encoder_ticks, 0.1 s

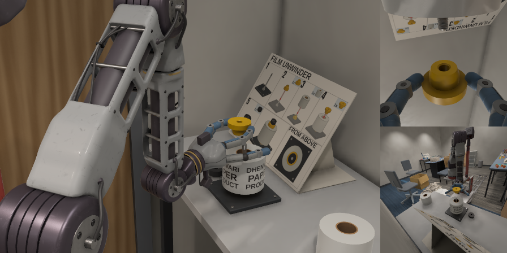R joints -43 46 136 22 -98 -90, 792 342 186, 92 37 12, -37 93 0, 126, tips 19 -87 140, 18 85 142, -18 34 150, -18 -33 150. Torso joints 368. Base. Camera 251 -612 691, 36 84 -41, 92 -40 0
1554,2572,3590,2295,930,1030,126,19,-87,140,18,85,142,-18,34,150,-18,-33,150,368,0,0,2048

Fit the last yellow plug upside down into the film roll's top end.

1557,2578,3577,2292,936,1028,126,19,-88,140,18,85,142,-18,21,149,-18,-19,148,368,0,0,2048
